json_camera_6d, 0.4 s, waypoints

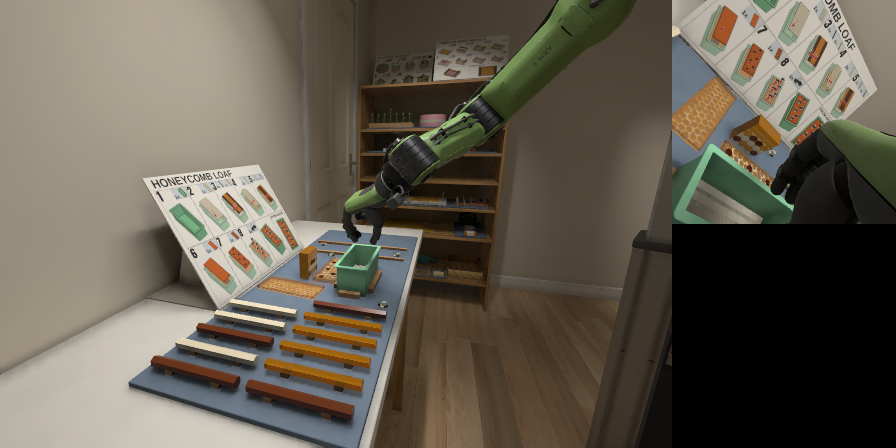R 63 29 710, 12 79 60, -86 -22 47, 26, tips 15 26 124, 24 66 126, 6 67 125, -10 40 66. Base. Camera 330, -1 -97 -25
{"arm": {"position": [0.063, 0.029, 0.710], "rotation": [-0.503, 0.568, -0.652, -0.856, -0.220, 0.469], "gripper": 0.026, "thumb": [0.015, 0.026, 0.124], "index": [0.024, 0.066, 0.126], "middle": [0.006, 0.067, 0.125], "ring": [-0.010, 0.040, 0.066]}, "base": [0.000, 0.000, 0.000]}

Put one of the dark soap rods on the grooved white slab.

{"arm": {"position": [0.067, 0.040, 0.664], "rotation": [-0.791, 0.321, -0.521, -0.606, -0.286, 0.742], "gripper": 0.014, "thumb": [0.015, 0.035, 0.122], "index": [0.023, 0.060, 0.125], "middle": [0.006, 0.061, 0.124], "ring": [-0.010, 0.041, 0.064]}, "base": [0.000, 0.000, 0.000]}
